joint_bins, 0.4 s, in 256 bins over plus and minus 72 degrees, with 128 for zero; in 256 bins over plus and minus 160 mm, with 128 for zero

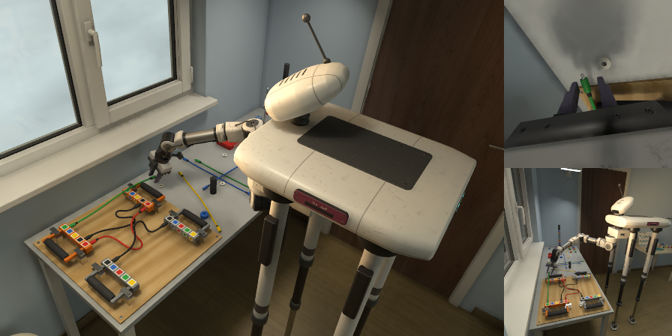R joints 53 94 -105 90 -94 54 138, 863 -59 52, 35 13 -93, -93 17 -33, 34. Torso joints 579. Base. Camera -239 837 1155, 44 -67 -60, -80 -59 7

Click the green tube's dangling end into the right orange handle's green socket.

128 128 128 128 128 128 127 79 128 128 128 128
